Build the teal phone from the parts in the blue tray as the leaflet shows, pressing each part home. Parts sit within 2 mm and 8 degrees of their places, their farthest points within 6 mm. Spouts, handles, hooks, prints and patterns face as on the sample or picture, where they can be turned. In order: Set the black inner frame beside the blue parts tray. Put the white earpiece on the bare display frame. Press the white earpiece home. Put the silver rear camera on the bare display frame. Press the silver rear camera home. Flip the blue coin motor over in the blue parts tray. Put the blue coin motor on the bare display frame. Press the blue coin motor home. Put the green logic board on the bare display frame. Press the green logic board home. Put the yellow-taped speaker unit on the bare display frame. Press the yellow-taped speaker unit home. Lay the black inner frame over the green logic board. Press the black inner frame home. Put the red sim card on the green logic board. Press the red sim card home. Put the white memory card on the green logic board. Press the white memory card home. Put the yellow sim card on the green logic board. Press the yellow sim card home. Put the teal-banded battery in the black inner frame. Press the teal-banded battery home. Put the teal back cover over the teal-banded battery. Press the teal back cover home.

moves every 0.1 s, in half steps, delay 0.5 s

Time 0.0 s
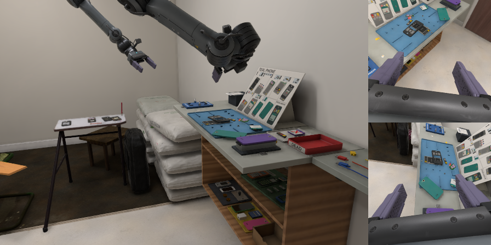C517 R540525493491552585587463532094e470463458 L452531632567557452436511424094e356431651

hold
B501500497
B502501489
B504501479
B506501469
B508502459
B510503450
B512503442
B513502436
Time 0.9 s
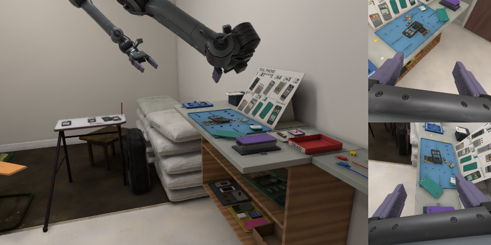C517 R540525490493552585588463530094e470463457 L455531630566557451434511425094e358431652

B514502430
B515503426
B515503424
B515503423
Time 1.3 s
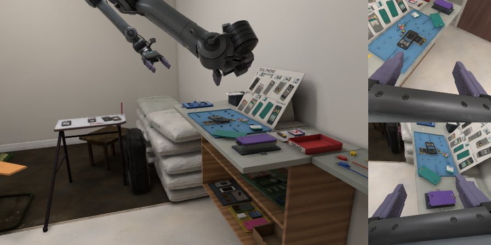C517 R539525467507552585591463515094e464463445 L478531619557557441423511437094e387431656

B515503423
B515503425
B514503428
B513503433
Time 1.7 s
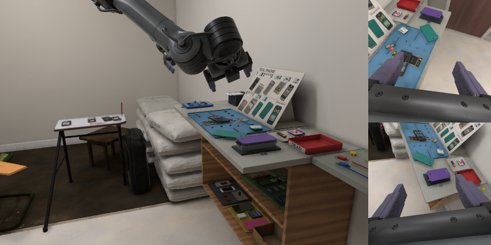C517 R531525435526552581593463494094e453463431 L506531597542557429411511456094e426431653

B512503439
B511502446
B509502455
B507502463
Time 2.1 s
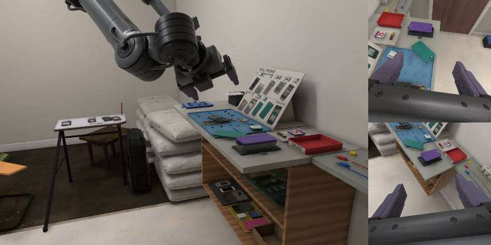C517 R516524405544552573589463473094e439463419 L529531568525557421403511478094e464431642

B505501473
B504501483
hold
hold
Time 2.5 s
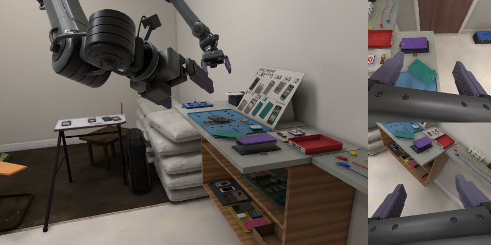C517 R500524386556552564583463458094e427463413 L541531544511557418401511495094e490431628

hold
hold
hold
hold
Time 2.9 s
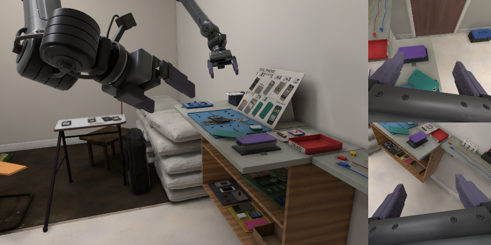C517 R494525380560552561580463454094e423463411 L545531536506557418401511500094e498431622

L500498500503496503500
L503496500508492506500
L506492503514486509500e514470500
L507488507518478513500e520452500
L507484516522470515500e518442502
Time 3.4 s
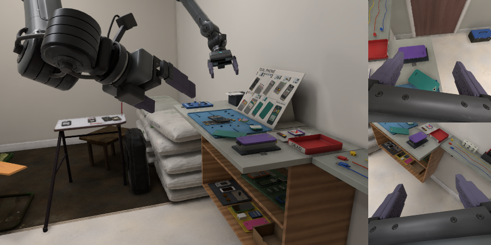C517 R495525380559552561580463454094e423463411 L545531536506557418401511500094e498431623

L506480527524460516500
L506472538524452513500
L504466554522444512500
L503456569520434509500e491418508
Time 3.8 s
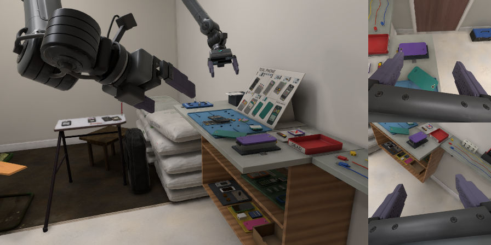C517 R495525380559552561580463454094e423463411 L545530537510563423400506492094e500425623

L498448579514428506500e480420514
L495438588510420502500e470418515
L487438590507420499500e464424515
L480440586503426494500e460436513
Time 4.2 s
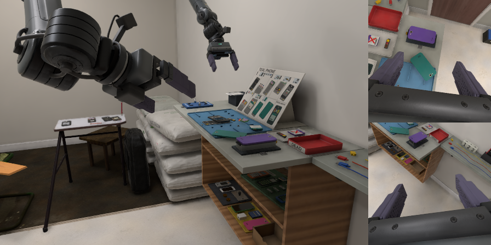C517 R495525380559552561580463454094e423463411 L547524544524577442408499460094e502409624

L477438580499430490500e459442512
L474444569495438489500e460454510
L475452557495448489500e464464509
L479462542496460490500e472472508
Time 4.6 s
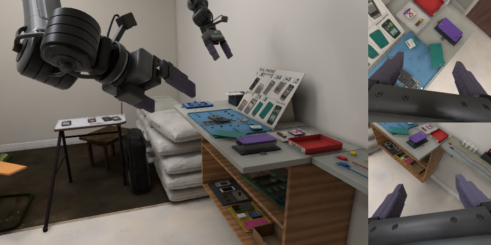C517 R495524380560552561580463454094e423462411 L546514559544583466438501422094e498395626

L484476526497474494500e480484505
L493490513499488499500
hold
hold
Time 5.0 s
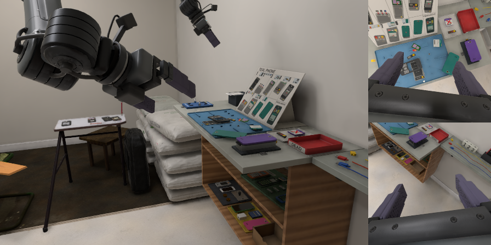C517 R495525380559552561580463454094e423462411 L540499579561579497492502400094e487380629

hold
hold
R500504500 L500504500
R500512500e500514500 L500512500e500512500
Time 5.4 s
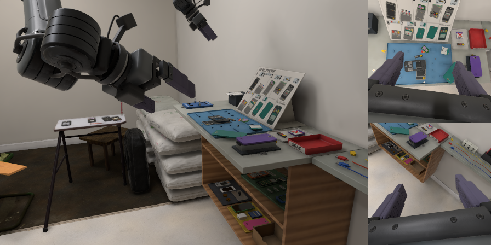C517 R495525380559552561580463454094e423462411 L537494584564577506509500400094e484378630

R500522500e501524501 L500522500e497522500
R500530500e501532501 L500530500e497532500
R500538500e500536500 L500536500e500538500
R500546500e496540498 L500546500e506546500
R500548500e494540497 L500548500e506546500
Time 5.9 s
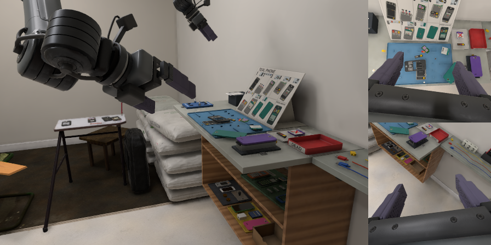C517 R495526380559552561580463454094e423464411 L537495584564577506509500400094e484379630

R501544499e497540497 L500544500e504544499
R500540500e500540500 L499540501e500540500
R500538500e500540500 L500540500e500540500
R500540500e500540500 L500540500e500542500
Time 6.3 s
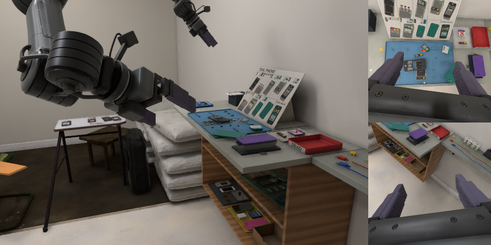C517 R495535380559552561580463454094e423472411 L537504584564577506509500400094e485388630

R500538500e501540501 L500538500e500538500
R500540500e500540500 L500538500e500540500
R500540500e500540500 L500538500e500540500
R500536500e501538501 L500538500e500538500
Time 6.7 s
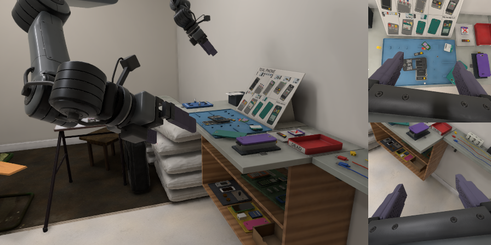C517 R495544380559552561580463454094e422481410 L537514584564577506509500400094e485397630

R500536500e501538501 L500536500e500536500
R500540500e500538500 L500538500e500540500
R500540500e499538499 L499540501e500540500
R500536500e500538500 L499538501e500538500
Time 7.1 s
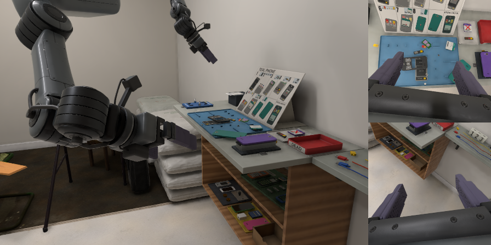C517 R495553380559552561580463454094e422489410 L537522584564577506509500400094e485406630

R500534500e503538500 L500534500e499536499
R500536500e501540501 L501536499e500538500
R501540499e500540500 L500540500e500540500
R501542499e499540499 L500542500e503542500
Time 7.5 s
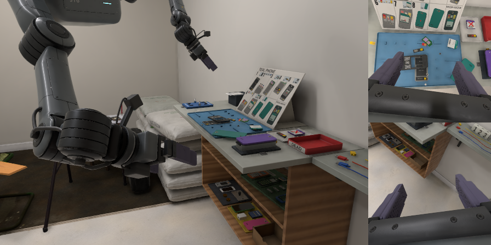C517 R495562380559552561580463454094e422498410 L537531584564577506509500400094e485415630

R500540500e500540500 L500540500e500540500
R499538501e501540501 L500538500e500538500
R500538500e500540500 L500538500e500540500
R500540500e500540500 L500540500e500540500
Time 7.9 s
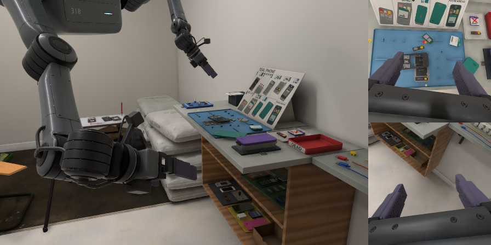C517 R494569380559552561580463454094e422505411 L537538584564577506509500400094e485421630

R500538500e501540501 L500538500e500540500
R500534500e504538502 L499532501e497534500
R501524499e507534502 L500524500e492526500
R500514500e504522502 L500516500e494518500
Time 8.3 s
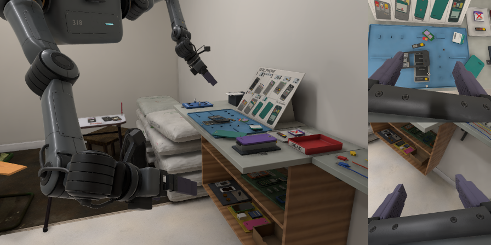C517 R495579380559552561580463454094e422516410 L537548584564577506509500400094e485432630

R500506500e501508501
hold
hold
hold
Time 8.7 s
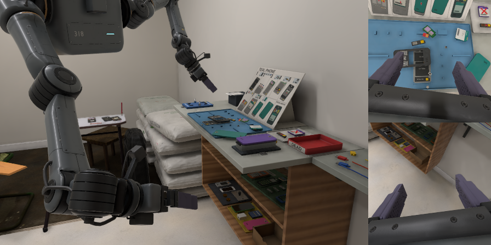C517 R495586380559552561580463454094e423522411 L537555584564577506509500400094e485438630

hold
L496502490500500497460
L493500484500500497460
L493500490500500500460
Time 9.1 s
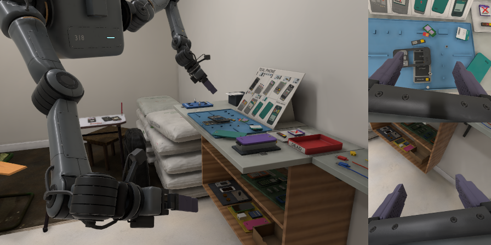C517 R495587380559552561580463454094e424525411 L537556584564577506509500400094e484440630

hold
L500500500500500500460
L500500500500500500460
L500502500500500500460
L501502501500500500460
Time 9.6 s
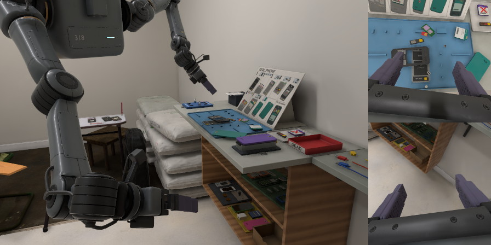C517 R495587380559552561580463454094e423525411 L536556582565576506509500400094e485441630

L500500500500500500473
hold
hold
hold
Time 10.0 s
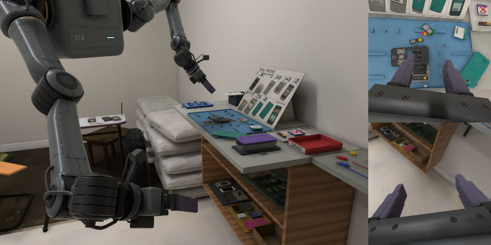C517 R495587380559552561580463454094e423525411 L536556582564576506509500400046e485441630

L504514507487484510540
L508528517474468522540
L511536523468456528540
L508540526468448530540
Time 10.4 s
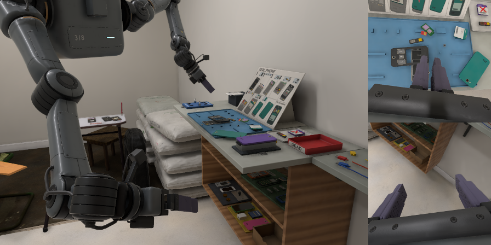C517 R495587380559552561580463454094e423525411 L536556582564576506509500400012e485441630

L506544524470444532540
L509544524471442530540
L509544524475440529535
L508544526480438528500
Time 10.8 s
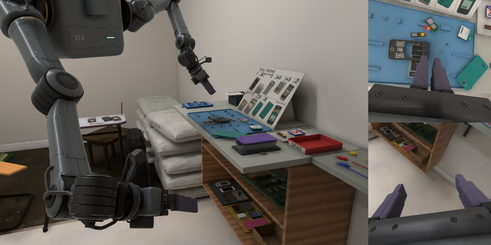C517 R495587380559552561580463454094e423525411 L537562585553585505530486406023e485442630

L509544524482438525500
L511544526485438522500
L511542526490438521500
L512542524492438518500
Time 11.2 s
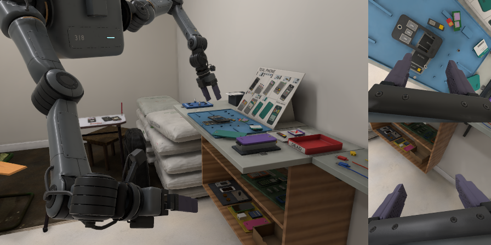C517 R495587380559552561580463454094e423525411 L539570590533594503566479428073e488447630

L512542522494438514500
L511540523495438513500
L509534521498444510500
L510528516500456506500
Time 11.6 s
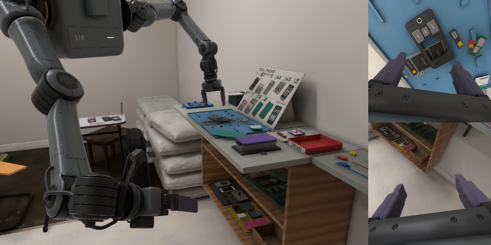C517 R495587380559552561580463454094e423525411 L541580595513599501595488470087e493455629

L505518509500476503500
L501508501500492500500
hold
hold
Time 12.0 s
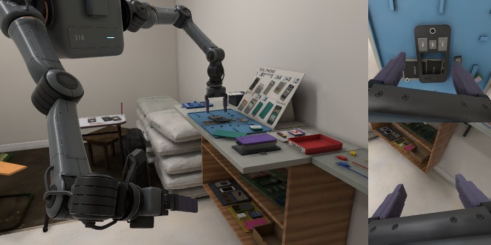C517 R495587380559552561580463454094e423525411 L543589601501600500598499518087e498464627

L500510500494502497494
L501520501490500496500
L500520503494500497500
L500516500
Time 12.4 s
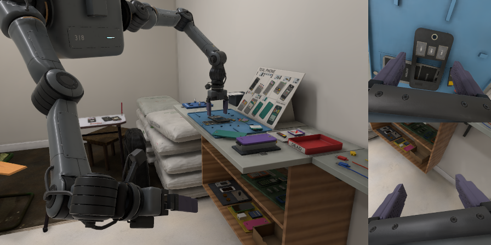C517 R495587380559552561580463454094e423525411 L544593602500600500594500534087e500468626

L501514499
L500512500
hold
hold
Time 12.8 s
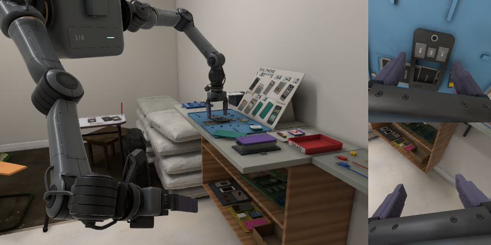C517 R495587380559552561580463454094e423525411 L544595602502600496594500533086e500468626

hold
L500500500500500500487
hold
hold
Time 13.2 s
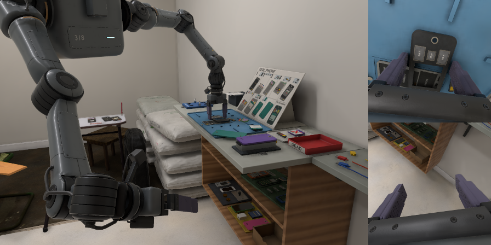C517 R495587380559552561580463454094e423525411 L545598602502600496594500533081e501470625

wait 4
L500500500500500500495
hold
hold
L500496500
L500490500
L500482500
L500476500500504500500
L496474510500524500500
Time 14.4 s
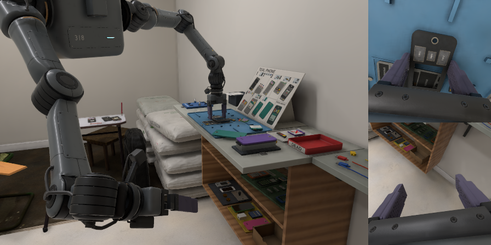C517 R495587380559552561580463454094e423525411 L545598602502600496594500533072e501470625

L491474522501546499500
L485480536504562499500
L483486546504574499500
L479490550503578500500
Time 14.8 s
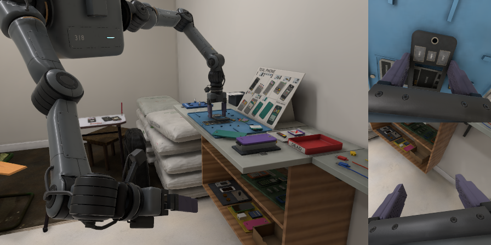C517 R495587380559552561580463454094e423525411 L544595602502600496595500533072e500468626

L477496555503578500500e489480505
L477502555504578499500e489484505
L479506553503578500500
L480510549503580500500
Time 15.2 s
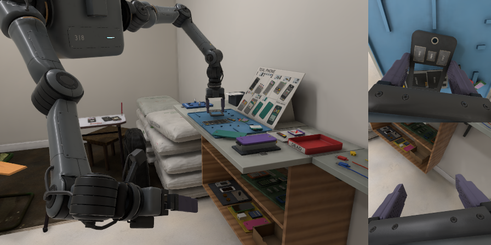C517 R495587380559552561580463454094e423525411 L541590610501600497599498487072e497461628

L483516543501578499500
L486522532501568499500
L491524520500556500500
L496520510500532500500
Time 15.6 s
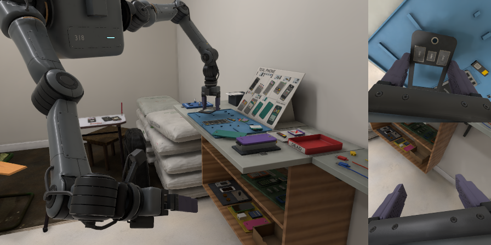C517 R495587380559552561580463454094e423525411 L537590620500600499579499439072e495458628

L500514503500510500500
L500510500
L500508500
L500504500
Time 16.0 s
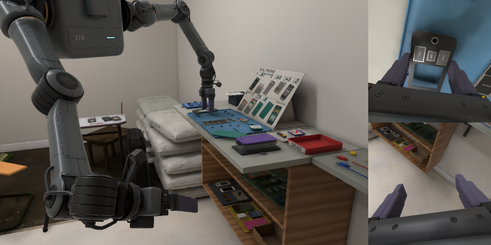C517 R495587380559552561580463454094e423525411 L533594629500600500530500405072e496458628

hold
hold
L500500500500500500510
L500498500500500500504
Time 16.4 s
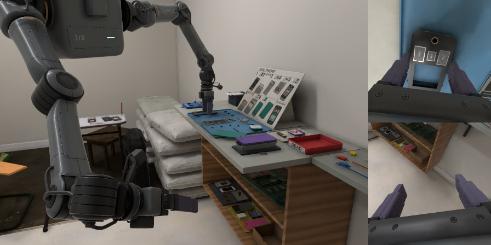C517 R495587380559552561580463454094e423525411 L533597629500600500526500403072e497460627

hold
hold
hold
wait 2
L500498500
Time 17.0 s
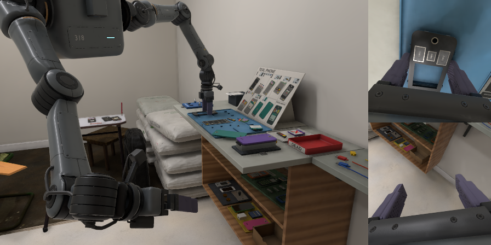C517 R495587380559552561580463454094e423525411 L533597629500600500526500403082e497460627

L500486500
L500474500
L500480500
hold
hold
